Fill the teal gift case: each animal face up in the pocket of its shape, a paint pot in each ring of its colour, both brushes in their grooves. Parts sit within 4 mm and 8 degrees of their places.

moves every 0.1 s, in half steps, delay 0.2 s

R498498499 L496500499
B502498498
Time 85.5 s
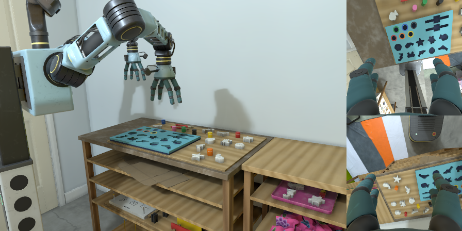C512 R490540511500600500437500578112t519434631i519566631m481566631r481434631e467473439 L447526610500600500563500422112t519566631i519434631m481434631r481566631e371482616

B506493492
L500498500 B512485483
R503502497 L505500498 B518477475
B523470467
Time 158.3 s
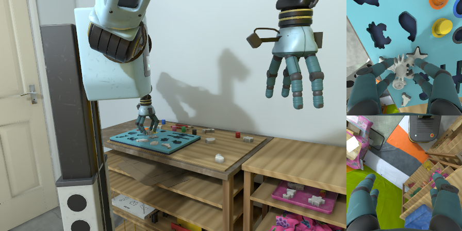C512 R558521383500600500496500600112t519434631i519566631m481566631r481434631e499455339 L456592585501600499577500564039t519528631i519472631m481472631r481528631e426471563

L432520515501472503500e501504503
L459530507501484503500e497526508
L485528501e494530506
L499520496e492528504
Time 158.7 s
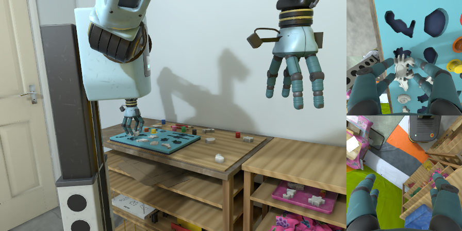C512 R559521383500600500496500600112t519434631i519566631m481566631r481434631e499455339 L441595589500600500563500578039t519528631i519472631m481472631r481528631e429469564

Le490520499
L506504494
hold
hold
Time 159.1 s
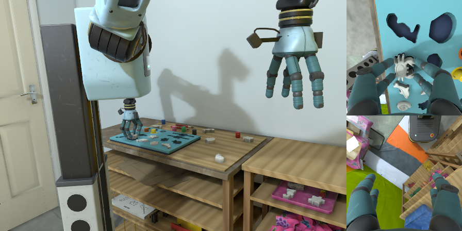C512 R559521383500600500496500600112t519434631i519566631m481566631r481434631e499455339 L441598589500600499562500578039t519528631i519472631m481472631r481528631e430470566

hold
L505500498500498500500
hold
hold
L504504495502498501500
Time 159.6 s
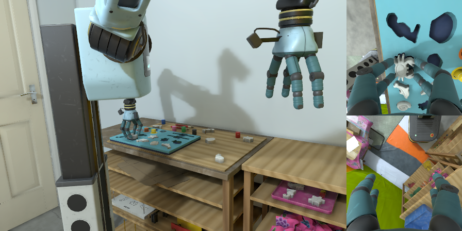C512 R559521383500600500496500600112t519434631i519566631m481566631r481434631e499455339 L441598589500600499562500579039t519528631i519472631m481472631r481528631e429471566

L504510495
L506514496t500493498i500512497m500512497r500488497
L508514496t500498499i500504499m500504499r500496499
L506512496t500501500i500499500m500499500r500501500
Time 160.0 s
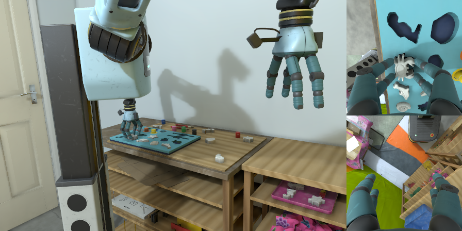C512 R559521383500600500496500600112t519434631i519566631m481566631r481434631e499455339 L440600589500600500561500579039t519528631i519472631m481472631r481528631e430472567

Lt500503500i500497500m500497500r500503500
Lt500504500i500496500m500496500r500504500
Li500496500
hold
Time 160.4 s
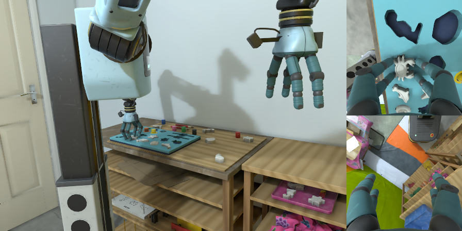C512 R559521383500600500496500600112t519434631i519566631m481566631r481434631e499455339 L441601589500600499561500579046t519532630i519470631m481469631r481531631e431473567

hold
Lm500499500
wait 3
L506498496
hold
Li500499500m500499500
Lr500501500
hold
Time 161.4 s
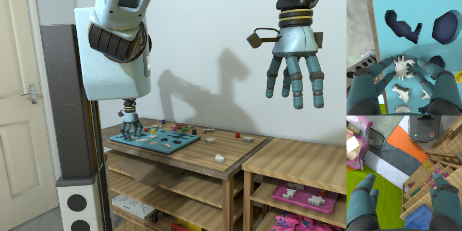C512 R559521383500600500496500600112t519434631i519566631m481566631r481434631e499455339 L441601589500600500561500579050t519533630i519467631m481467631r481533631e431473567

L506496496
L506486496t500501500
L510470491500506500500t500496500i500505500m500505500r500495500
L518454485500514500500
L532456473500532500500
L550472458502550501500i500503500m500503500r500497500e504478495
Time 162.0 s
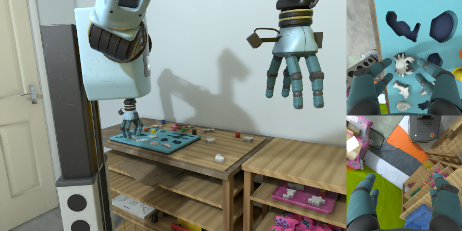C512 R558521383500600500496500600112t519434631i519566631m481566631r481434631e499455339 L442595588501600499565500576043t519530630i519470631m481470631r481530631e430469565

L567490447500566500500t500494499i500509498m500509498r500491498e516492508
L575500441500576500500t500499500i500503500m500503500r500497500e523502514
L578504440500580500500t500495499i500509498m500508498r500491498
L578504438500582500500t500502501i500497501m500497501r500503501
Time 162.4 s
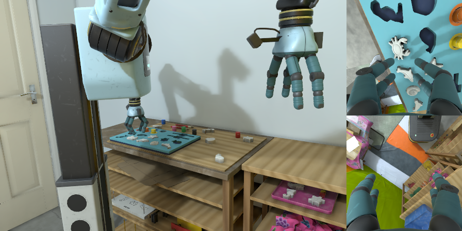C512 R559521383500600500496500600112t519434631i519566631m481566631r481434631e499455339 L453592580500600500591500542034t519526630i519476630m481476630r481524630e433465566

L577504436500582500500
L575502437500580500500
L575502437500580500500
L576504439498580499500
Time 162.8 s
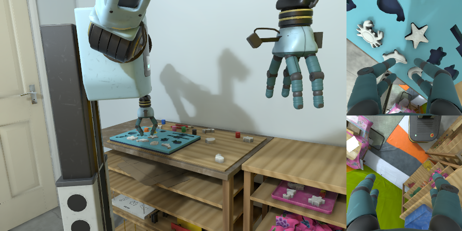C512 R558521383500600500496500600112t519434631i519566631m481566631r481434631e499455339 L467592570500600500600500491038t519528631i519473631m481474631r481526631e437467569

L576504439498582499500
L576504439498582499500
L576502439500580500500
L576502439500580500500
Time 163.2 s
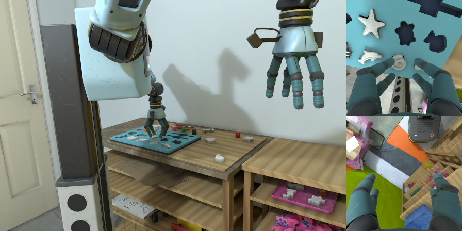C512 R559521383500600500496500600112t519434631i519566631m481566631r481434631e499455339 L481592560500600500582500442039t519528631i519473631m481473631r481527631e445472574

L575502441501580498500
L575504441500582500500
L575502441500582500500
L575502441500580500500
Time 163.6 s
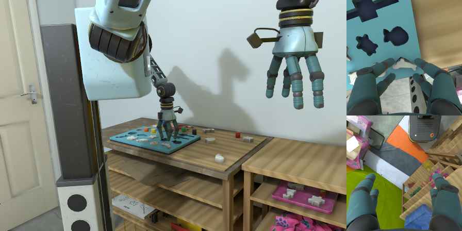C512 R559521383500600500496500600112t519434631i519566631m481566631r481434631e499455339 L493592551500600500548500412039t519528631i519473631m481473631r481527631e456480578

L575502441498580499500
L575502441498580499500
L574502443498582499500
L577502442501582498500
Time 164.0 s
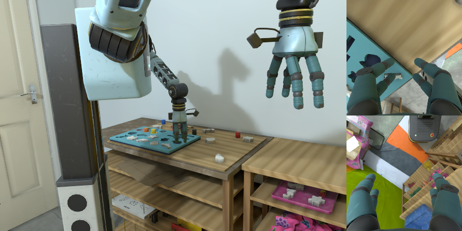C512 R559521383500600500496500600112t519434631i519566631m481566631r481434631e499455338 L507592541500600500498500400039t519528631i519473631m481473631r481527631e466490580

L576502444501582498500
L577502442500580500500e554534489
L575502441500580500500
L577502442500582500500
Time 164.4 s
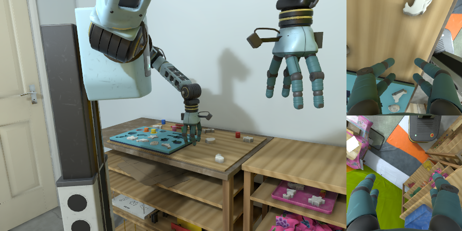C512 R559521383500600500496500600112t519434631i519566631m481566631r481434631e499455338 L522592529500600500443500418039t519528631i519473631m481473631r481527631e479500578

L574504443500582500500
L576506444499582497500
L569512446499576497500
L563518452500566500500
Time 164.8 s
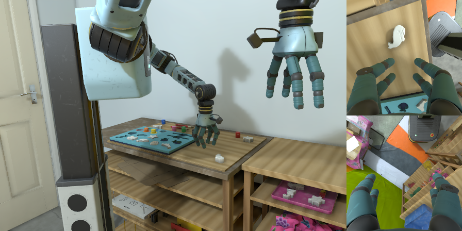C512 R559521383500600500496500600112t519434631i519566631m481566631r481434631e498455338 L536593519500600500409500458039t519528631i519473631m481473631r481527631e492507572

L548520464500550500500
L531516477500532500500
L515510488499516497500
hold
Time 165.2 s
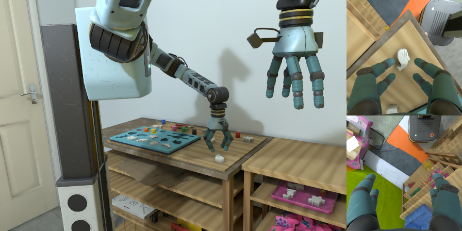C512 R559521383500600500496500600112t519434631i519566631m481566631r481434631e498455338 L544595513499600500401499486039t519528631i519473631m481473631r481527631e501512566

hold
L503504499
hold
hold
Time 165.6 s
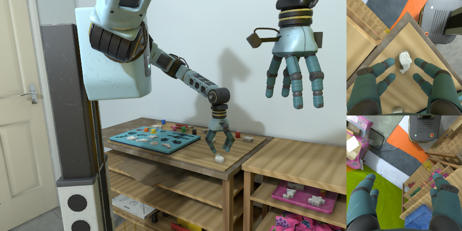C512 R558521383500600500496500600112t519434631i519566631m481566631r481434631e498455338 L544595513501600499401500487039t519528631i519473631m481473631r481527631e501512566

hold
hold
L501504498
hold
L503504499
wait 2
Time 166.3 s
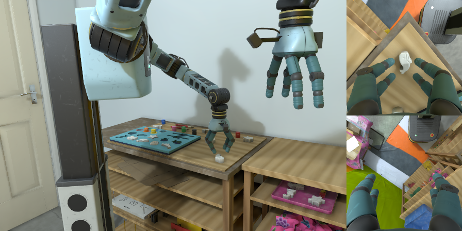C512 R559521383500600500496500600112t519434631i519566631m481566631r481434631e498455338 L544596513500600499401500487039t519528631i519473631m481473631r481527631e501512566

hold
L503514499
L503524499
L503534497
L503536497
L503532499
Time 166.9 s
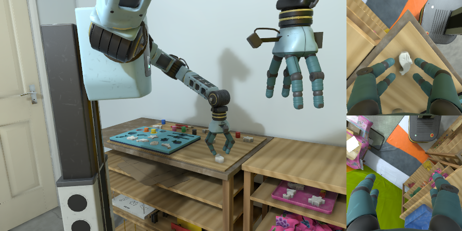C512 R559521383500600500496500600112t519434631i519566631m481566631r481434631e498455338 L544599513500600499401500487039t519528631i519473631m481473631r481527631e502513565

L501524498t500494500i500506500m500506500r500494500
L501514498t500497500i500502500m500502500r500498500
L501508498t500495499i500508498m500508498r500492498
L503506497t500495500i500505500m500505500r500495500
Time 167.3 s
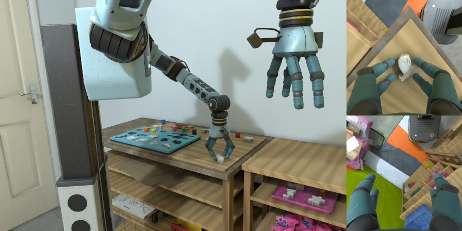C512 R559521383500600500496500600112t519434631i519566631m481566631r481434631e498455338 L544603513500600499401500487032t519524631i519476631m481476631r481524631e502515564

hold
Li500503501m500503501r500497501
L503502499t500501500i500499500m500504500r500496500
Lt500497499i500504499r500496499
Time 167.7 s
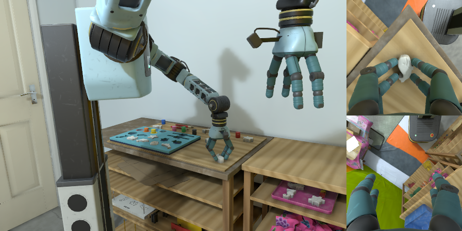C512 R559521383500600500496500600112t519434631i519566631m481566631r481434631e498455338 L544604513500600499401500487025t519521631i519480631m481480631r481520631e502515564

L503502499t500493498i500510497m500509497r500491497
L503492499t500490497i500515495m500513495r500487495
L503476499t500493498i500512496m500510496r500490496
L497454503502494501500
